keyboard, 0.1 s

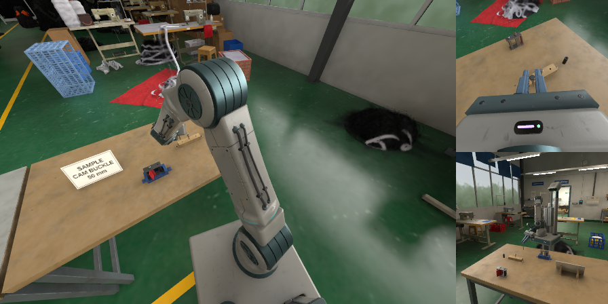R -257 495 591, -12 58 81, 99 0 14, 12. Base. Camera 665, 0 75 66, 100 0 0

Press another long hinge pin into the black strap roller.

> a12 r1 s20 q1 x12
